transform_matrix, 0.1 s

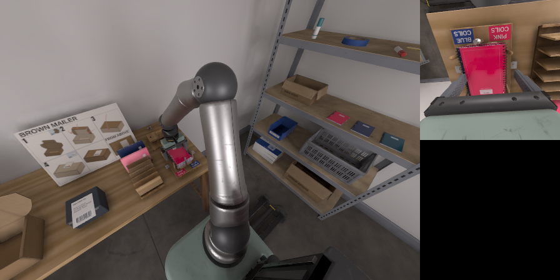R 498 -44 876, 0 0 -100, 0 100 0, 110. Base. Camera -4 102 1490, 55 -42 -72, -60 -80 0
matrix: -1.000 -0.002 0.000 0.498 -0.002 1.000 -0.002 -0.044 0.000 -0.002 -1.000 0.876; gripper: 0.110
base: 0.000 0.000 0.000

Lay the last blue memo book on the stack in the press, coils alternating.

matrix: -1.000 -0.002 0.000 0.498 -0.002 1.000 -0.002 -0.046 0.000 -0.002 -1.000 0.880
